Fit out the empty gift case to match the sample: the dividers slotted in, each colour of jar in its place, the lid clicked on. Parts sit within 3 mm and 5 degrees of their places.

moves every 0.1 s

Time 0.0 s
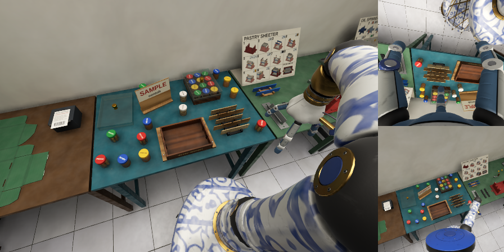C554 R579608322499600500400499507142t500418647i571541647m429541647e538530255

hold
R500497500
R500491500e500491500
R500483500e500482500
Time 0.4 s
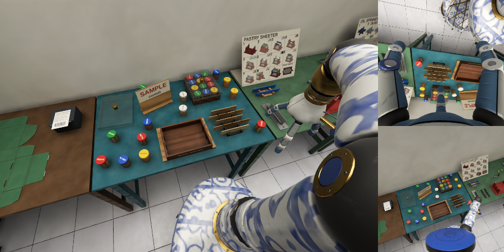C554 R579608322499600500400499507142t500418647i571541647m429541647e538531255

R500477500e500478500
R500475500e500479500
R500476500e500479500
R500478500e500479500
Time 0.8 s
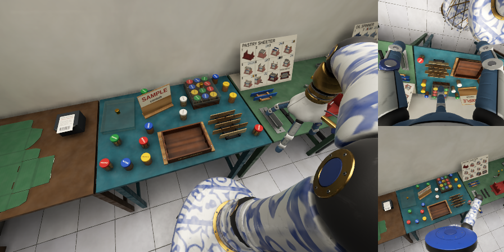C554 R579607322499600500400499507142t500418647i571541647m429541647e538531255

R500481500e500479500
R500487500e501480501
hold
hold
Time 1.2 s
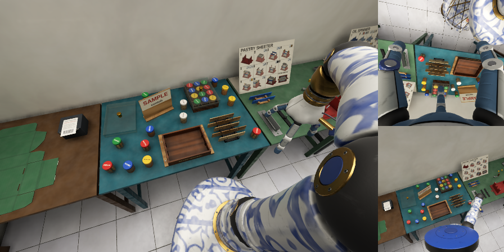C554 R579609322499600500400499507142t500418647i571541647m429541647e538530255

hold
hold
hold
R491499503500504500500t500504500i497498500m503498500
R480499507500508500500t500509500i492495500m508495500
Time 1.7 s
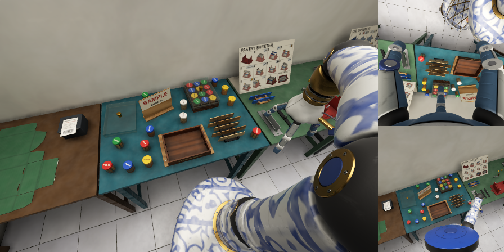C554 R577608323499600500400499509142t500419647i570540647m430540647e537530255

R475503508500512500500t500512500i490494500m510494500
R475508509500515500500t500510500i491495500m509495500
R475512509501517500500t500508500i491495500m509495500
R474514509501517500500t500506500i491495500m509495500
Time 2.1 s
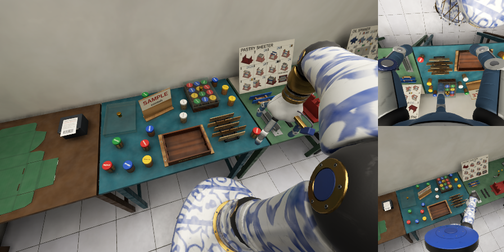C554 R567612326500600500405500531119t500432647i559534647m441534647e536530254

R474515508500518501500t500505500i491495500m509495500
R475516509500518501500t500506500i491495500m509495500
R476517509501518500500t500507500i491495500m509495500
R476518508501518500500t500507500i490495500m510495500
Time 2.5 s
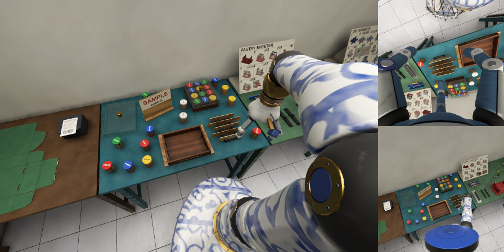C554 R556619330500600500417500555098t500440647i548528647m452528647e536530256

R477520507500518501500t500508500i490494500m510495500
R478521508500518501500t500508500i490494500m510494500
R479521507501518500500t500508500i490494500m510494500
R480522507501518500500t500508500i489494500m510493500
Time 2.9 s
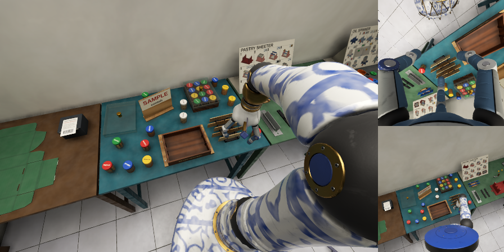C554 R546628333500600500435500576074t500449647i537521647m463521647e538530261

R481523506501518501500t500509500i489494500m511493500
R482524506500517501500t500512500i489493500m511493500
R483525506500517501500t500512500i489493500m512494500
R484526506501518501500t500513499i489493499m512494499
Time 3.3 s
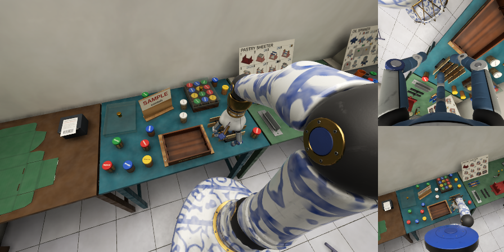C554 R538639336500600500457500590047t500462647i524514647m476514647e541530269

R486527505501518500500t500513499i494497499m506497499
R488527504500518500500t500513500i495497500m505497500
R489528503500518501500t500512500
R491529503501518501500t500502499i495497498m505497498
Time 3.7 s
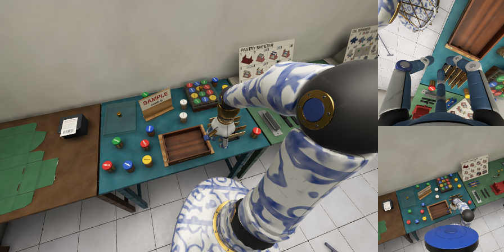C554 R533649337500600499480501598027t500475647i518510647m483510647e545532280

R494526502501516500500t500509496i485492493m515491493
R496523501500514500500t500501500i499499500m501499500e506507522
R497522500500510500500t500508498i493496497m507496497
R499521501500507500500t500512495i489494493m511494493
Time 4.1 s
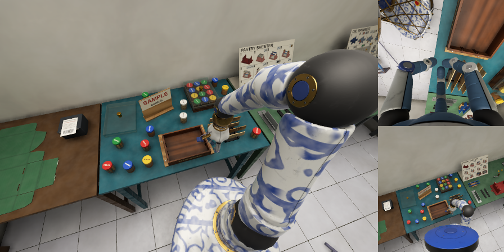C554 R531662338500600499504501600011t500482645i510506645m490506645e547536291

R499513500t500498501i504503502m495503502
R500504500501501500500t500496503i508505504m491505504
hold
Ri505503502
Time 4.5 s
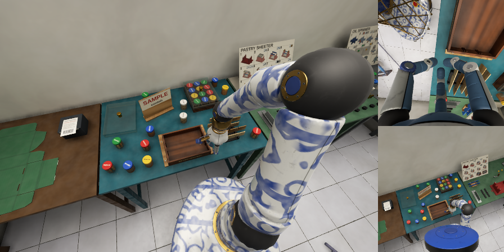C554 R531665338500600500507500600016t500483646i513508646m486508646e547537294

hold
hold
B501498502
B506491507
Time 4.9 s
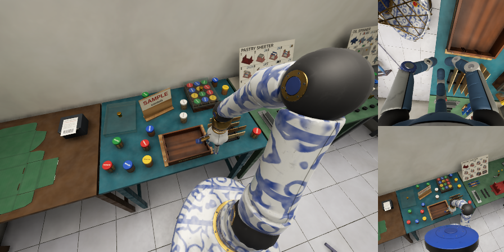C554 R531665338500600500507500600019t500482647i515509646m484509647e547537294

B512482514
B519473522
B525465529
B530457534
